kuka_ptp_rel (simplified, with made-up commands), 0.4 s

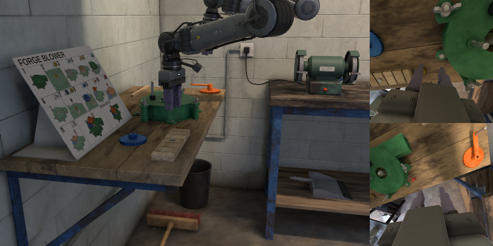R joints -31 15 -15 134 30 -94 -5, 261 -242 1071, 12 -1 -99, -8 -100 0, 40. L joints -17 7 -27 101 10 -82 6, 283 120 924, 0 -1 -100, -20 -98 1, 39. Torso joints 701. Base. Camera -130 1231 1217, 30 -91 -29, -95 -32 0

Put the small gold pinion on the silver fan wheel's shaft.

L: PTP_REL {A1 -5.87, A2 -0.08, A3 4.78, A4 -0.61, A5 -0.98, A6 6.18, A7 -0.81}
